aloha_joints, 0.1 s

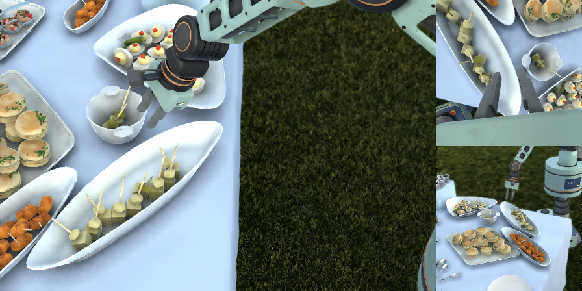R joints 55 51 -12 88 49 22 80, 394 -623 913, 33 -33 -88, -9 -94 32, 28. Torso joints 172. Camera 913 255 1866, -44 -55 -71, -80 61 2
[0.953, 0.885, -0.201, 1.528, 0.850, 0.376, 1.389, 0.35, 0.172]

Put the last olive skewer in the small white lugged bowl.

[0.942, 0.837, -0.096, 1.708, 0.963, 0.164, 1.387, 0.35, 0.171]
